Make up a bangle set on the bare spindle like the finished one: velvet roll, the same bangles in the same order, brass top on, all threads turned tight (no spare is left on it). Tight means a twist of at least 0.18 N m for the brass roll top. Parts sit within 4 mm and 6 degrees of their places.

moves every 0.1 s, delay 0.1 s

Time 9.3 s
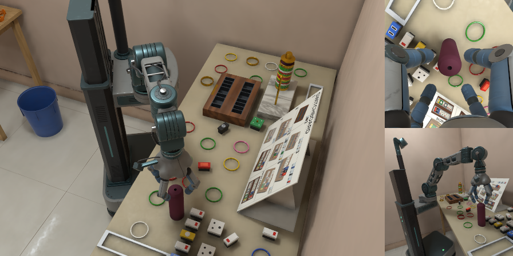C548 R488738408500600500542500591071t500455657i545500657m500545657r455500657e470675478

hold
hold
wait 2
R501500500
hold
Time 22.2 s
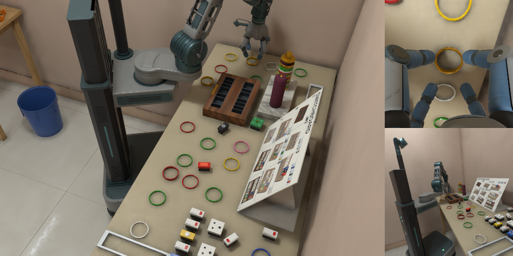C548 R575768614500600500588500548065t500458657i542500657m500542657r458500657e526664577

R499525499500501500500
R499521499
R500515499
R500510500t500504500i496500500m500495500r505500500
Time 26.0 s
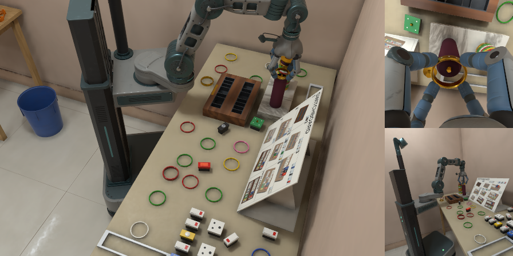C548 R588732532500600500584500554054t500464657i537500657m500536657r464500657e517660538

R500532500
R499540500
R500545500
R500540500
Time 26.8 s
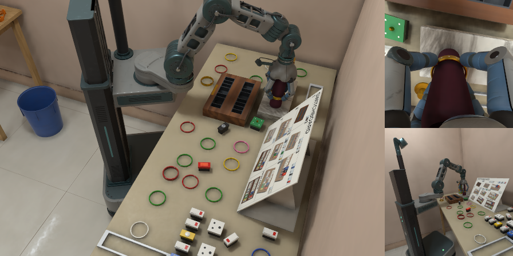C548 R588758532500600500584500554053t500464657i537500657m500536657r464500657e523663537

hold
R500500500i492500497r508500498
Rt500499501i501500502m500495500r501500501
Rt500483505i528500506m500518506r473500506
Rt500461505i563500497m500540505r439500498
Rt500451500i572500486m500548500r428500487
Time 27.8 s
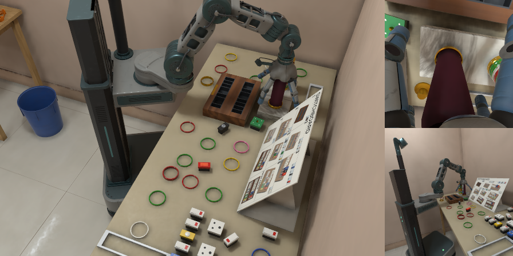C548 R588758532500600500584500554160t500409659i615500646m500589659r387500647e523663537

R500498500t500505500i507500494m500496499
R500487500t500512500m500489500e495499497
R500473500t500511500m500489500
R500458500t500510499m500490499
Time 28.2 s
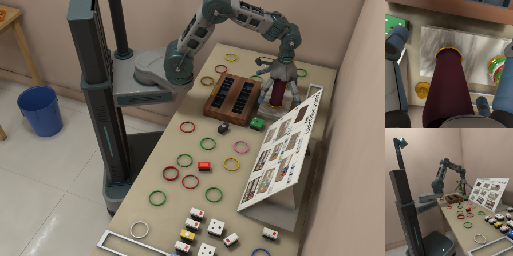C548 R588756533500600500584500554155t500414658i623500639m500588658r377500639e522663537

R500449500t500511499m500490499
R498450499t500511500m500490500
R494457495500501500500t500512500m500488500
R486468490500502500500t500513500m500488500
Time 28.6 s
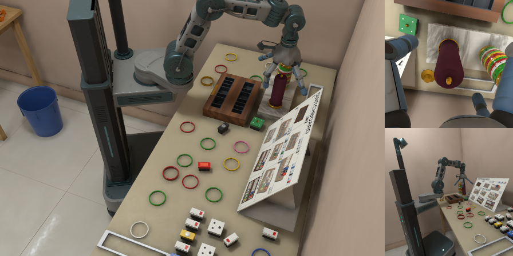C548 R588736532500600500584500554127t500428657i624500638m500574658r376500638e517660537

R476478484500503501500t500512500m500489500
R465489476500503501500t500512500m500489500
R457499471500504501500t500512500m500488500
R454507469500504500500t500512500m500488500
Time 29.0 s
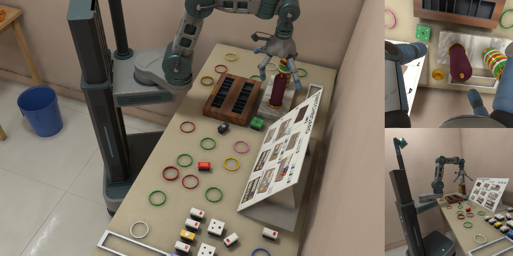C548 R578726526500600500586500551098t500444657i624500638m500561658r376500638e507657535

R453513468500504500500t500510500m500488500
R454517469500504501500t500505500m500488500
R455520469500504501500t500503499m500496499e466498489
R456523470500504501500t500510498i498500502m500487497r504500503
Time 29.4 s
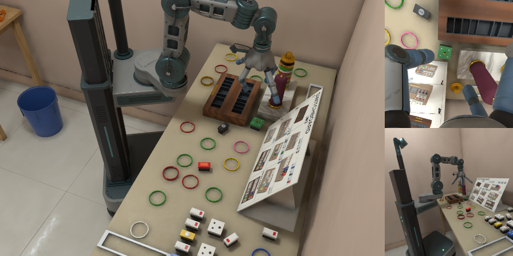C548 R559731513501600500589500545071t500457657i624500638m500547658r376500638e489655531

R455525470500505501500t500503500i499500500m500495499r500500501
R457527472500505500500t500507498i498500502m500487497r504500503
R458529472500504500500t500495501i501500499m500503501r498500498
R459531472500504500500
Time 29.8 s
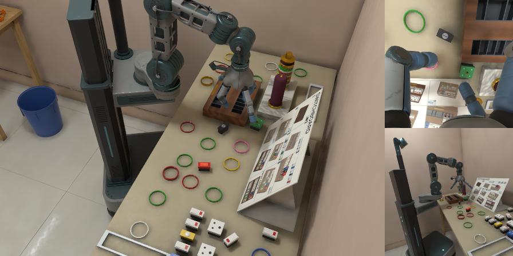C548 R540742501500600500592500539055t500463656i623500639m500537656r378500640e477654528

R461533474500504500500m500507502
R464536476500504501500
R469538479499504501500
R479534485499503500500
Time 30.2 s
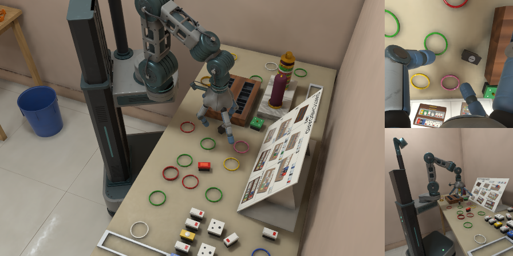C548 R523756490500600501594500534064t500458657i624500638m500541657r376500638e472654525

R488526492
R495514497
hold
hold
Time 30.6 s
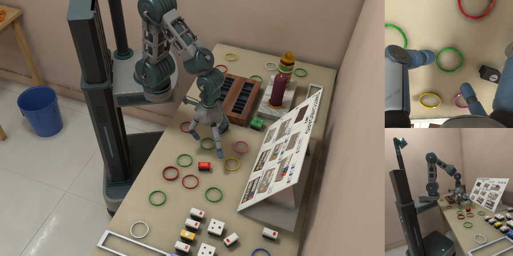C548 R517768485500600500595500532065t500458657i624500638m500542657r376500638e475655520

hold
R500500500
hold
R500505500500499500500t500502500m500497500r501500501
R500516501500497500500i498500502m500496499r503500503
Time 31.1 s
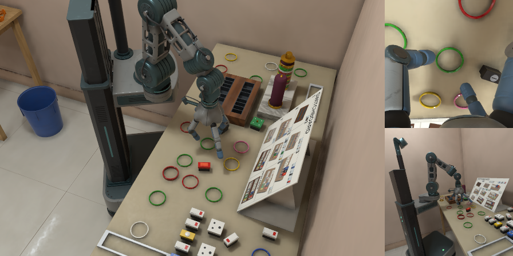C548 R517768485500600500595500532065t500458657i624500638m500542657r376500638e475655520

R500523501500497500500i500500499m500497500r500500501
R500523501500497500500m500501500r499500499
R500518500
R500514500m500501500
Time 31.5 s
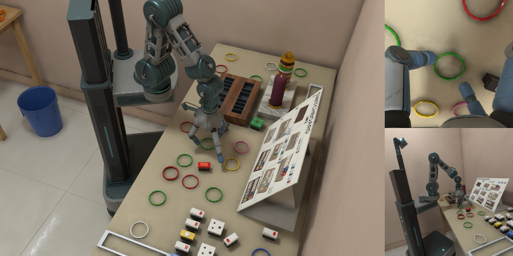C548 R517776486500600500593500536060t500460657i623500639m500539657r377500639e480656516

R500510500t500504500m500496500
R500506501
R500506501
Rt500504500m500496500
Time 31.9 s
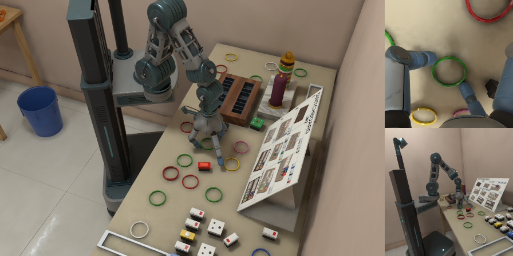C548 R517779486500600500593500536059t500461657i624500638m500539657r376500638e483657514

hold
Rt500501500m500499500
Rt500502499i499500501m500496499r501500501
R500506500i497500503r503500503
Rt500502500i496500504r504500504
Ri496500503
R500503500
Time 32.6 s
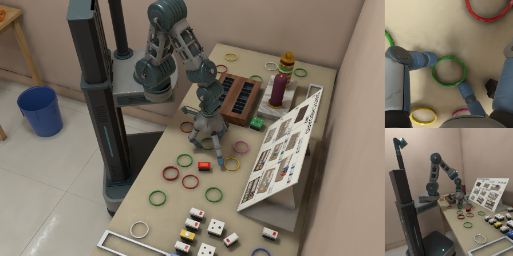C548 R517779486500600500593500536057t500462656i621500640m500538656r378500640e483657514

R500499500i497500502r502500502
R500494501i495500504
R500491501m500498500
R501485501
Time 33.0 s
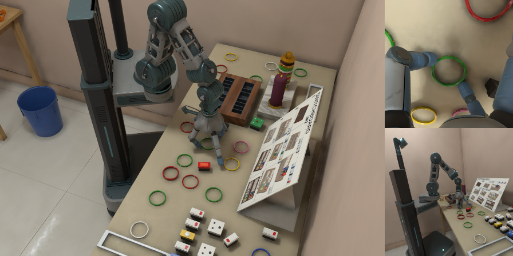C548 R517778486500600500593500536056t500462657i616500645m500537657r381500643e481656515

R505478503500499500500t500502500
R513470508
R523463515500498500500m500497500
R531460520500497500500t500502499
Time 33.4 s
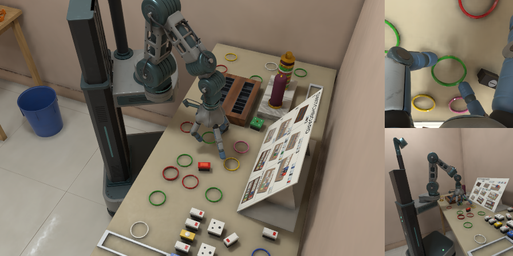C548 R519769487500600500593500537056t500463657i614500646m500537657r382500643e477655520

R535461524501496500500e499499512
R538464526501496501500t500503499m500496499e506500508
R539466526500496501500e512500507
R542468528500496500500t500502500
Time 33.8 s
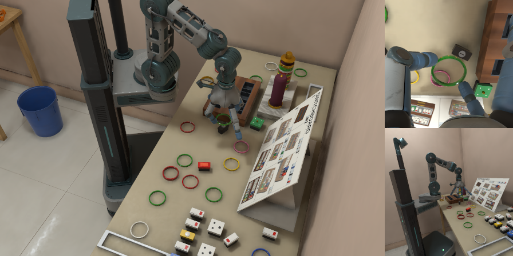C548 R533753497500600500591500541055t500463657i614500646m500537657r382500643e476654526

R542470529501497500500
R543472529501497500500
R544473529500496500500
R544474529500496500500
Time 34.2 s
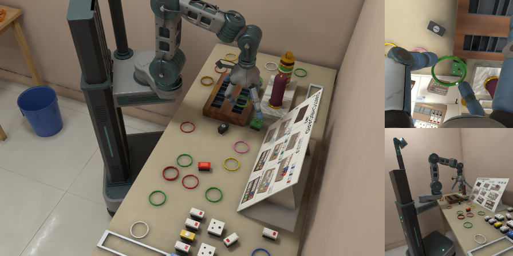C548 R551740508500600500589500545055t500463657i614500646m500537657r382500643e485654529

R545476530500497500500
R546479531500496500500
R546482532500496500500
R544488530501497499500
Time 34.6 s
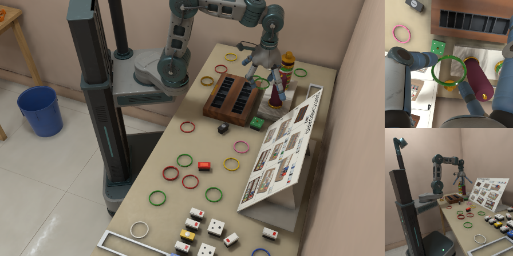C548 R569730520499600500587501550055t500463657i614500646m500537657r382500643e499656533

R540495526500497499500
R531503520
R519510513
R509511506
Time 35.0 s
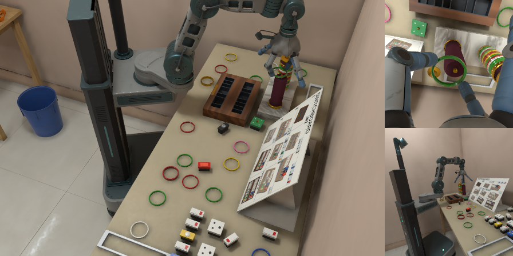C548 R586727531499600500584501554055t500463657i614500646m500537657r382500643e514659537

hold
hold
R500500500
hold
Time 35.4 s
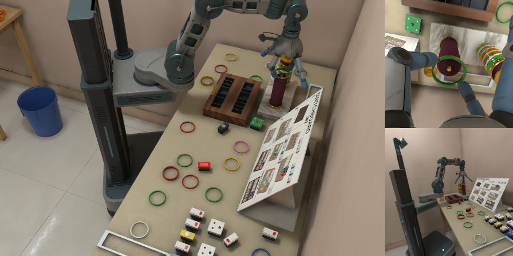C548 R588730532500600500584500554055t500463657i614500646m500537657r382500643e516660538

R500505500
R500513500
R500521500
R500528500
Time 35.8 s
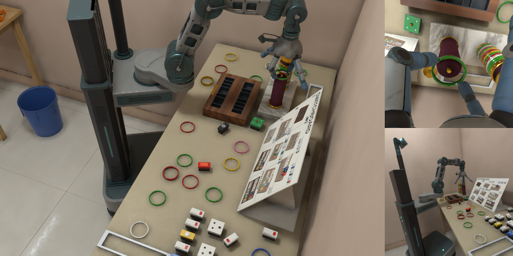C548 R588733532500600500584500554055t500463657i614500646m500537657r382500643e517660538

R500535500
R500543500
R500543500
R500535500
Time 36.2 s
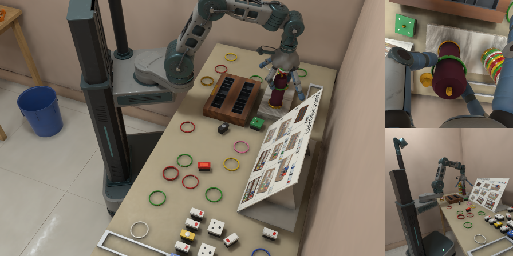C548 R588747532500600500584500554055t500463657i614500646m500537657r382500643e519661537

R500523500t500501500m500498500
R499511500t500501500m500499500
R500503500t500498500m500502500
Rt500496500m500504500
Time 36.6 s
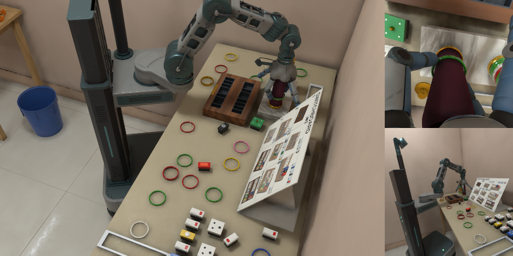C548 R588758532500600500584500554056t500463658i614500646m500537658r382500643e523663537

R500500500
Rt500497500i504500497m500503500r498500498
Ri507500494r496500496
R500493500i508500494
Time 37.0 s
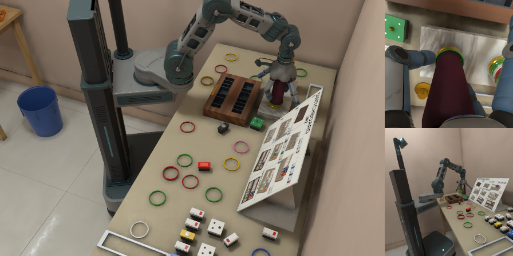C548 R588758532500600500584500554063t500459658i615500646m500541658r381500643e523663537

R500482500i506500495r496500497
R500467500e490496498
R500454500i502500498
R501450500r499500499
